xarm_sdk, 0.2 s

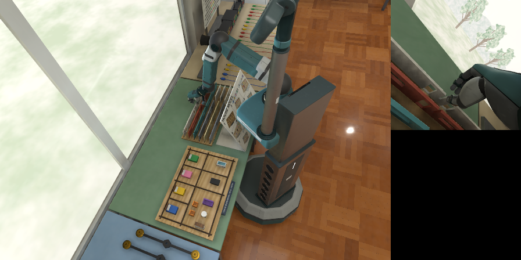R 542 219 875, 13 -11 -99, 81 58 4, 13, tips 15 33 125, 21 61 125, 4 61 125. Base. Camera -509 713 2203, 53 -23 -82, -55 -83 -12
arm.set_servo_cartesian([541.6, 218.6, 874.9, 177.5, 9.6, 125.1])
arm.set_gripper_position(118)
arm.move_thumb(15.1, 32.7, 124.6)
arm.move_index(21.0, 61.1, 124.9)
arm.move_middle(4.1, 61.0, 125.4)
base.move(0.0, 0.0, 0.0)

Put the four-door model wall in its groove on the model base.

arm.set_servo_cartesian([542.6, 218.2, 870.8, 179.0, 9.4, 125.4])
arm.set_gripper_position(120)
arm.move_thumb(15.1, 33.4, 123.8)
arm.move_index(21.0, 60.6, 124.7)
arm.move_middle(4.0, 61.5, 124.9)
